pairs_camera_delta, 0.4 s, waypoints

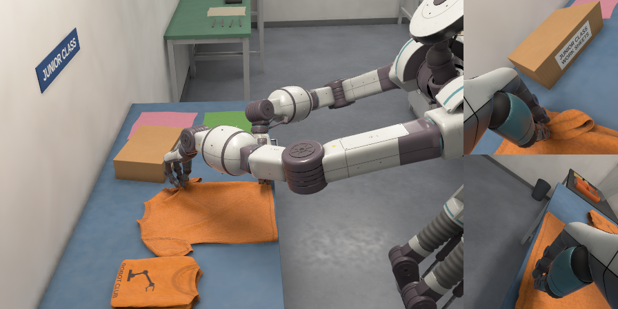R 126 90 1889, 4 86 51, -6 51 -86, 0, tips 20 51 153, 30 65 155, 6 64 155. L -187 97 1860, 4 86 51, 81 27 -52, 0, tips 20 -44 154, 30 -62 155, 7 -62 154. Base. Camera 1892, -4 -86 -51

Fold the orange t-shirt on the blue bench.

R: position x=+0 y=+0 z=+0 thumb thumb_x=+1 thumb_y=+1 thumb_z=-1 index index_x=+0 index_y=-2 index_z=-1 middle middle_x=+0 middle_y=+0 middle_z=+0 | L: position x=+0 y=-10 z=-3 thumb thumb_x=+1 thumb_y=-8 thumb_z=-2 index index_x=+0 index_y=+3 index_z=-2 middle middle_x=-1 middle_y=+0 middle_z=+0 | base forward=+0 left=+0 turn_left=+0.0
